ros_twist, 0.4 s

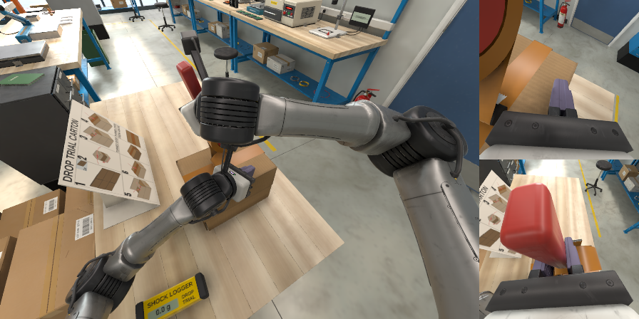R 576 -8 406, 85 21 -48, 35 -91 23, 22. L 519 -104 216, 53 -72 -45, -79 -61 5, 0. Base. Head -12 50. Camera 236 -16 625, 63 -13 -77, -21 -98 0

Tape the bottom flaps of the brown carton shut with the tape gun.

right_twist: {linear: {x: -0.087, y: 0.222, z: -0.029}, angular: {x: -0.63, y: -0.26, z: 0.03}}
right_gripper: {position: 0.000}
left_twist: {linear: {x: 0.000, y: 0.000, z: 0.000}, angular: {x: 0.00, y: 0.00, z: 0.00}}
left_gripper: {position: 0.000}
cmd_vel: {linear: {x: 0.000, y: 0.000}, angular: {z: 0.000}}
head: {pan: 0.00, tilt: 0.00}
